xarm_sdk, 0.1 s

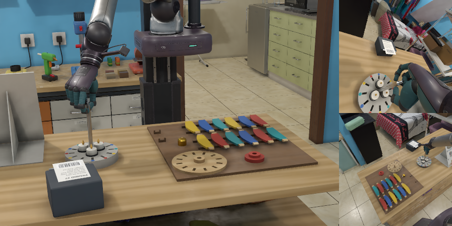R 618 -353 146, 0 0 -100, 82 -58 0, 5, tips 14 33 105, 23 61 108, 7 44 70, -10 41 63, -21 40 56. Base. Camera 1966 -396 561, -93 20 -30, 21 98 -3
arm.set_servo_cartesian([618.3, -353.0, 145.5, -179.8, -0.1, 54.8])
arm.set_gripper_position(45)
arm.move_thumb(14.0, 32.8, 105.4)
arm.move_index(22.7, 61.1, 107.7)
arm.move_middle(6.5, 44.5, 69.9)
arm.move_ring(-10.1, 41.4, 62.5)
arm.move_little(-21.3, 40.2, 55.6)
base.move(0.0, 0.0, 0.0)

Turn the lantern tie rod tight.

arm.set_servo_cartesian([618.1, -353.3, 145.8, -179.7, -0.1, 54.8])
arm.set_gripper_position(3)
arm.move_thumb(8.0, 35.8, 105.4)
arm.move_index(27.7, 56.1, 107.7)
arm.move_ring(-10.2, 41.4, 62.8)
arm.move_little(-20.9, 40.3, 55.6)
base.move(-0.1, 0.1, 0.0)
